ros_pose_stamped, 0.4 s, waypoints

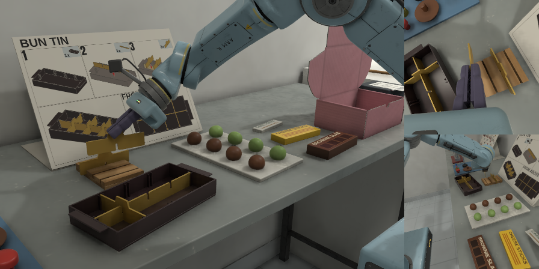R 585 449 109, 20 77 -60, 97 -25 0, 2. Camera -94 827 369, 71 -63 -33, -66 -75 2
pose: {position: {x: 0.5855, y: 0.4488, z: 0.1090}, orientation: {x: -0.707, y: -0.549, z: -0.354, w: 0.271}}
gripper: {position: 0.0019}

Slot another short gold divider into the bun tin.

pose: {position: {x: 0.5322, y: 0.4554, z: 0.1103}, orientation: {x: -0.821, y: -0.373, z: -0.396, w: 0.174}}
gripper: {position: 0.0000}
